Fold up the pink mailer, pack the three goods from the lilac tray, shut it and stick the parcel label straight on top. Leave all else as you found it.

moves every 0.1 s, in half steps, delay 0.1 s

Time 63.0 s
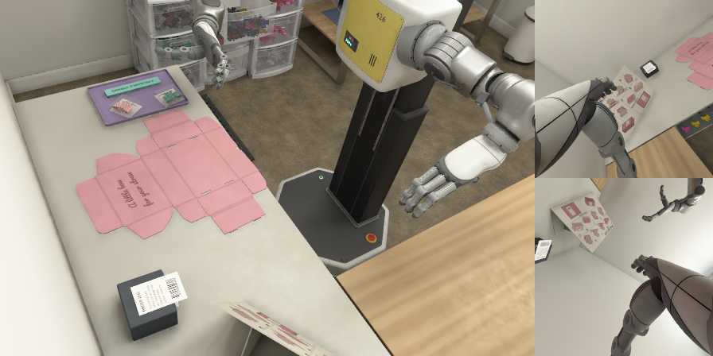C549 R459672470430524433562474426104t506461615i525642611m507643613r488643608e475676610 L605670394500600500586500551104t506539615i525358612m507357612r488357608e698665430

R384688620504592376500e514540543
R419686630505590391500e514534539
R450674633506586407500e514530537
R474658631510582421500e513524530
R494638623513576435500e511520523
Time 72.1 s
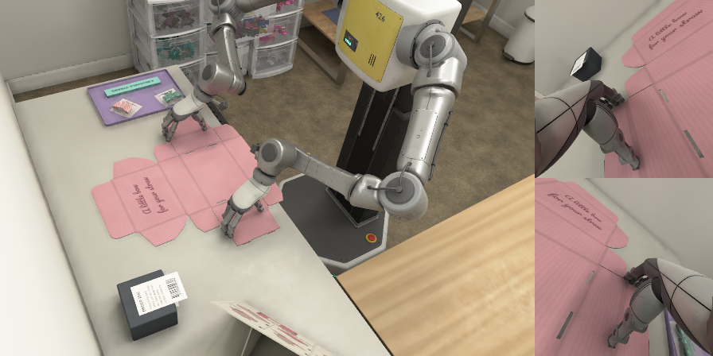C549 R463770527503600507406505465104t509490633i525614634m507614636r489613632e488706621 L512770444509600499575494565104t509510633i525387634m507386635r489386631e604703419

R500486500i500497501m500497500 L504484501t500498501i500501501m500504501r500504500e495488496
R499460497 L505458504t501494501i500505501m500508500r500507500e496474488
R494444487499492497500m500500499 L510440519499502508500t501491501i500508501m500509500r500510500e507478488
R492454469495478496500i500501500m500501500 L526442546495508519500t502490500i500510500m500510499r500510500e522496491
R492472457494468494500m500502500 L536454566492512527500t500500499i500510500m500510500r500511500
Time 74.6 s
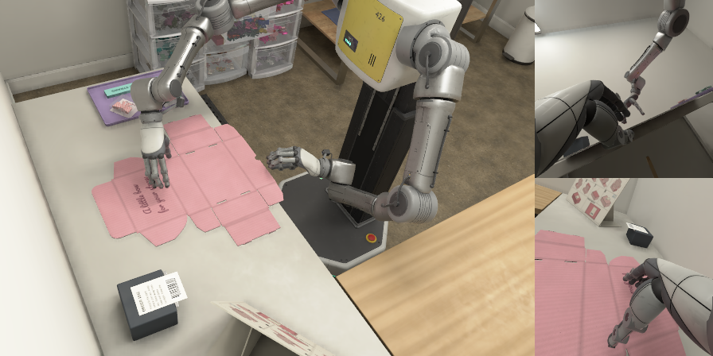C549 R454763479524597496497497400104t509490633i525611635m507613635r489613632e481690580 L535772502409541500541591513023t515470634i525431635m506430635r489429631e623732437

Li500499500m500499500
L500498500
R503510503 L487500500i500499500
R505528504 L462504499
R503538503 L447506494
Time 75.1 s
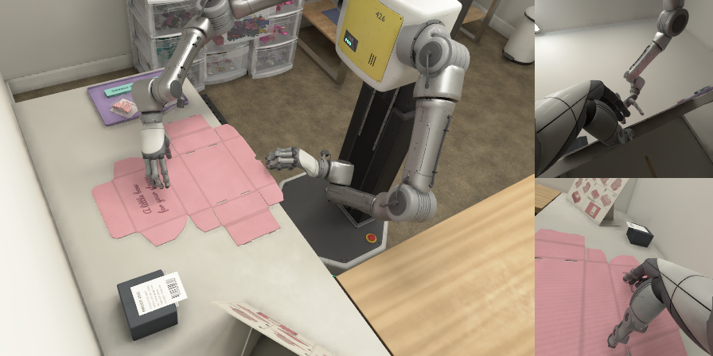C549 R454766480524597496496497400104t509490633i525611635m507613635r489613632e482691580 L531772502409541501541590513024t515469634i525430635m506429635r489429631e621733438

R501536503 L450504484
R503524503 L469500485e474490495
R504508501 L488496491e485492495
hold
hold
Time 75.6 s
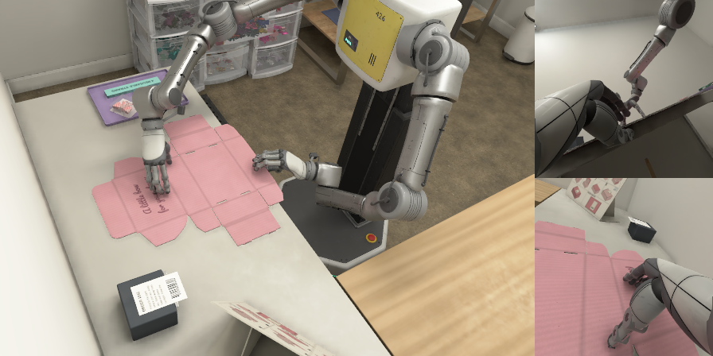C549 R454770480524597496496496400104t509490633i525611635m507612635r489613632e483694578 L524773499409542501541590513024t515469634i525430635m506429635r489429631e616731438

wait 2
Rm499501501
L499500502
Rt500501500
L499500502
hold
Rt500502500
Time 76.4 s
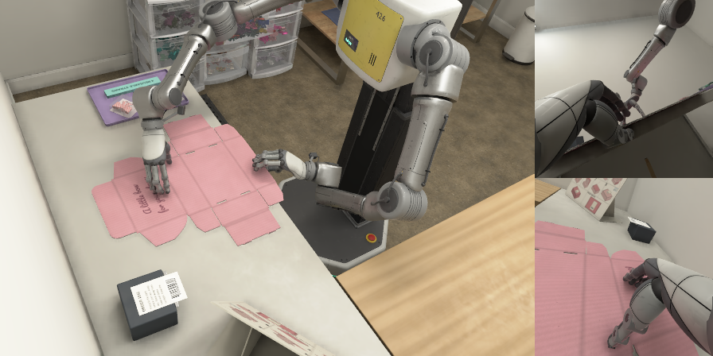C549 R454770480524597495496496400104t509489632i525611635m507612635r489613632e483694578 L523773499409542501541590513024t515469634i525430635m506429635r489429631e616732438

Lt500499500i500502500m500502500r500502500
Rt500503501 Lt501496500i500505500m500505500r500505500
Rt501504501 Lr500505500
Rt501505501 Lt501496500i500505500m500505500r500505500
Lt501497500i500505500m500505500r500505500
Rm498501500 Lt501497500i500505500m500505500r500505500
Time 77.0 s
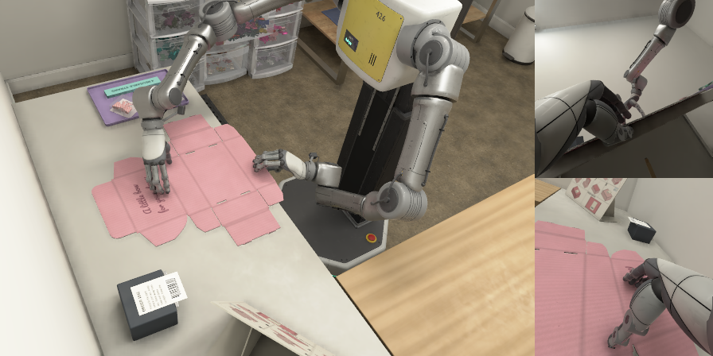C549 R454770480524597496496496400104t509490632i525611635m507613635r489613632e483694578 L523773499409542501541590513012t516464634i525436636m506436635r489436632e616732438

Lt501497500i500505500m500505500r500506500
Lt501496500i500506500m500505500r500506500
Lt500499500i500506500m500505500r500505500
Rm498500501 Lt500495499i499503499m500501499r500502499
Lt502482494i498508496m500504497r500504498
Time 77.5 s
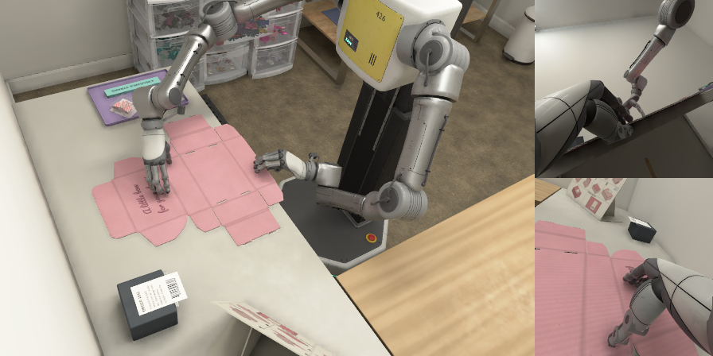C549 R454770480524597496497497400104t509491633i525611635m507613635r489613632e483694578 L523773499409541500541590513004t516463635i525444636m506442636r489442632e616732438

Lt503470487i497513493m500507496r500506497
R504508501 Lt503469485i497515492m499509495
Lt503470486i496516492m499511495
Lt503471487
Lt503471487i494515493
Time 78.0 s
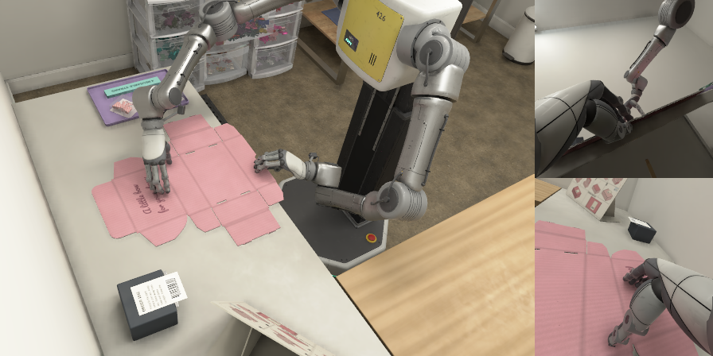C549 R454770480524597496497496400104t509491633i525611635m507613635r489613632e483694578 L523773499409541500541591513000t517459633i528446634m506442635r489442632e616732438

Lt503471486
Lt503471487
Lt503471486i501517492
Rm498499500 L500498500t502471486
L498476499505500491500t502471486r500507497
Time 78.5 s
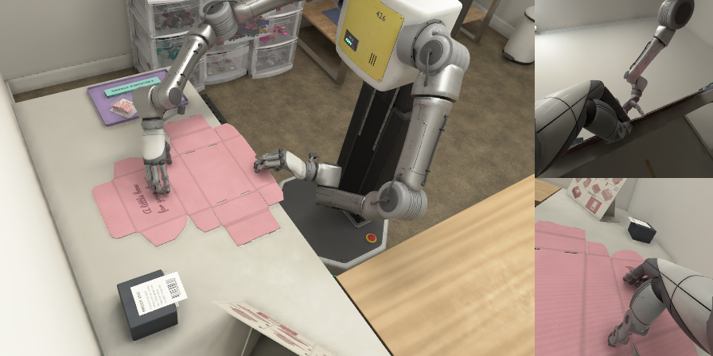C549 R454770480524597496497496400104t509491633i525611635m507613635r489613632e483694578 L523772499409541500540591512000t517459633i522445634m506442635r489442632e616731438

L494452498510500484500t502471487i499516493
L488438493515500478500t502471486
L484436490517500472500t502470486i499515493r500505498e502460460
L479440488517498470500t502470486i499514493m500508496e497460463
L475444487518498468500t501470486e493460468
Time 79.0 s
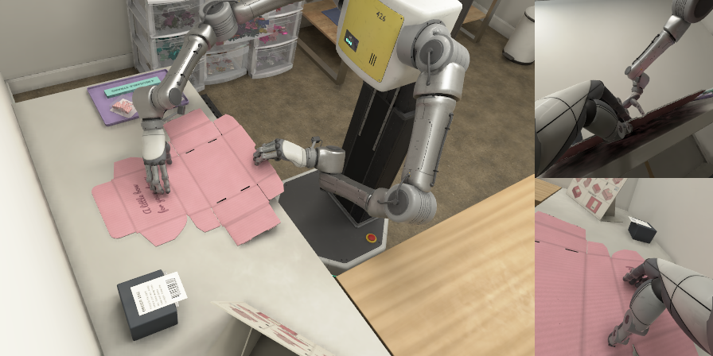C549 R454770480524597496497497400104t509491633i525611635m506613635r489613632e483694577 L521759497419559507558578523000t517459634i525446634m506444634r489444631e618723429

Rm499499501 L471448485518500468500t501469486i497512494e486458469
L469450485520500469500t501469486i499513494e477456468
L468454482520498469500t501469486e470452470
Rm500498501 L466460481518498468500t501469485
L464462481518500468500t501469485i498512494
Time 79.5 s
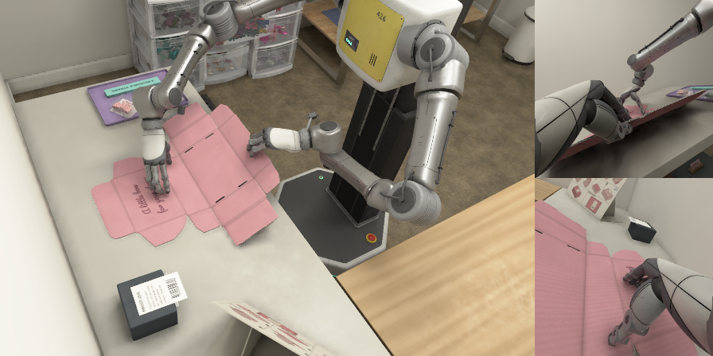C549 R454770480523597496497497400104t509492633i525611635m505614635r489613632e484694577 L515746494439577519578553535000t517460634i524446634m507444634r489445631e613711421

Rm501498501 L463466480519500466500t501469486
L461468479519498466500t501469486i498511495
L459470479517498466500t501469485e449418475
Rm501497501 L454468475517498466500t501469485e449408477
R506508502 L448466473519498466500t501469485e452404480
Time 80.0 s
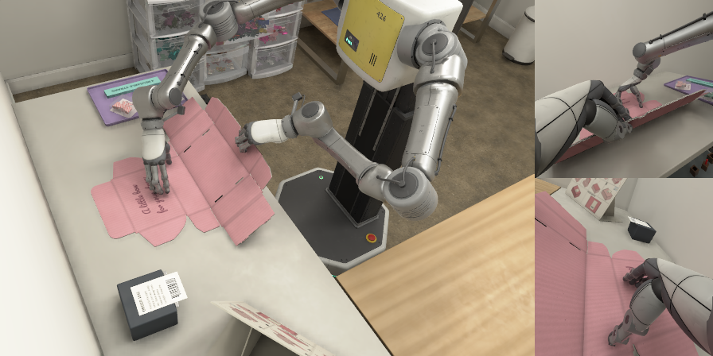C549 R454770480523597496496497400104t509492633i525611635m506614635r489613632e484694577 L507737490465587534589520541000t517460633i524446634m507445634r489445631e602691414

L445468469518498468500t501469485e451404489
Rm501497501 L443470469516500468500t500469485
L445474469515500469500t500469485
Rm501497500 L454482475513498477500t500469486
L488500493499498497500t500469486
